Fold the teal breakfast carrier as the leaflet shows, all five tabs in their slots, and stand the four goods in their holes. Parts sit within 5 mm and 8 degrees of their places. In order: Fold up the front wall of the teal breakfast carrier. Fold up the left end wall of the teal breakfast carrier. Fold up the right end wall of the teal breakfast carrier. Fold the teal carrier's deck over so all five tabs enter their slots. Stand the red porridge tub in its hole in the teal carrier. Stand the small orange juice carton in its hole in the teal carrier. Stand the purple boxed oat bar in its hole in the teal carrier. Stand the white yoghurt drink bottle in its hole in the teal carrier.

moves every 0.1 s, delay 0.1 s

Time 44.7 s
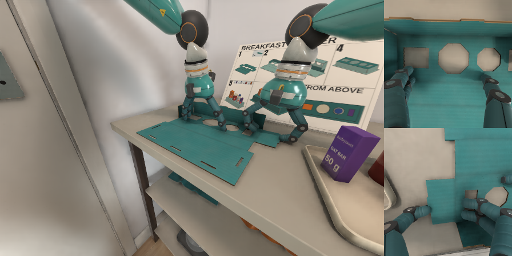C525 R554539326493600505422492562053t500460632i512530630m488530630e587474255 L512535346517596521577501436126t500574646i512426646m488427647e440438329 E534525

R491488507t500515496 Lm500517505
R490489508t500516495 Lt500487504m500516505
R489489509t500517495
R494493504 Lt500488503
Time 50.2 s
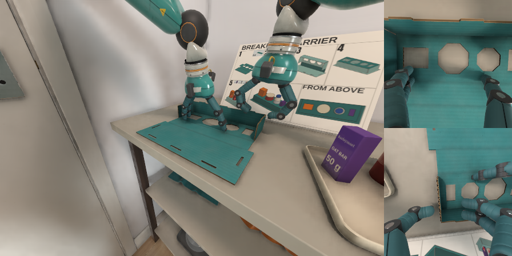C525 R548527332492600506421490561045t500468629i512530630m488531630e581468259 L512535346517596521577500437126t500574646i512426646m488426647e441437329 E534525

R493492480502500497500t500484515i500515514m500515514 L496473499i500512500m500512500
R479493465504500493500t500477513i500524511m500523511e520490489 L499461499t500491500i500511500m500511500
R471495456505501491500t500473507i500521504m500521504e515489491 L505466501499510503500t500494500i500511500m500511500
R468495454505501491500t500473502i500521502m500521502e508490495 L514480506495525505500t500495500i500512500m500511500
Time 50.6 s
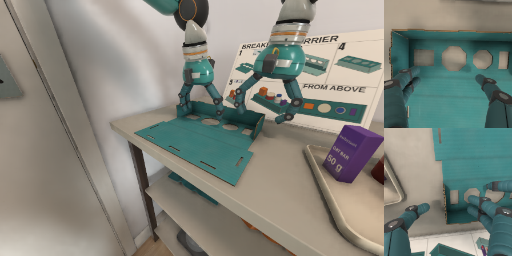C525 R545523323498599510421492561079t500452644i512549645m488549645e588465255 L510525345514596522579502438105t500562646i512440647m488439647e437433326 E534525

R462497460505501492500e495491503 L520491509493536507500t500495499i500511500m500511500
R454500471506501492500i500511500m500511500 L522498509493540507500t500494499i500505500m500504500
R446502485508500492500t500496499 L522500509493541507500t500492500i500504500m500504500
R443506497508500493500t500499500 L521501509493541507500t500494500i500501500m500500499
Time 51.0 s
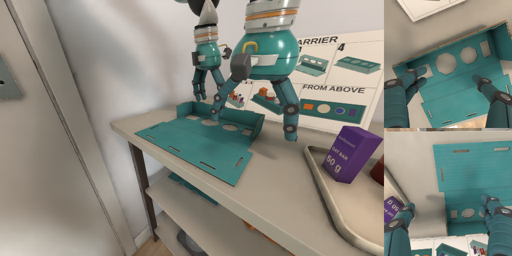C525 R529521307512597520421497562126t500426646i512571647m488571647e586461256 L517519348513599508541502409086t500555646i512452647m488451647e443433327 E534525

R443508504508500494500 L522500510493541507500t500491501i500511500m500511500
R444510506508500495500 L523501510493541507500t500499500i500501500m500502500e544516501
R457513504507500496500 L524501509493541507500t500499500i500502500m500503500
R477517502 L524501509494541507500t500488498i500507499m500509499
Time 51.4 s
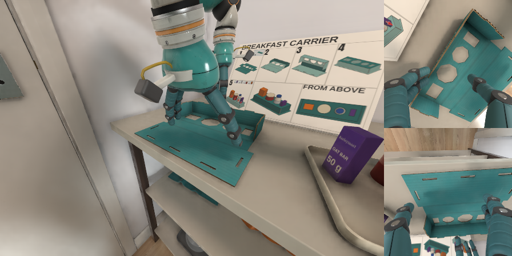C525 R504524308521592532421497562126t500425645i512574647m488574647e562462265 L527519352502600492482492402072t500547646i512458647m488457647e460440329 E534525

R492514501 L520506508495532505500t500499500i500497500m500498500
L513512507497518503500t500502500
R500502500501500500500 L506511506499508501500
hold
